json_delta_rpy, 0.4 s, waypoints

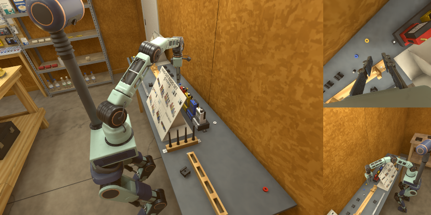R 531 417 963, 0 0 -100, -44 -90 0, 36. Base. Camera 114 -662 1590, 18 77 -61, 95 -30 -9

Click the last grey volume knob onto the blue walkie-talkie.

{"arm": {"position": {"x": 0.0, "y": 0.5, "z": -0.3}, "rotation": {"roll": -0.1, "pitch": 0.0, "yaw": 0.0}}, "base": {"forward": 0.0, "left": 37.2, "turn_left": 0.1}}
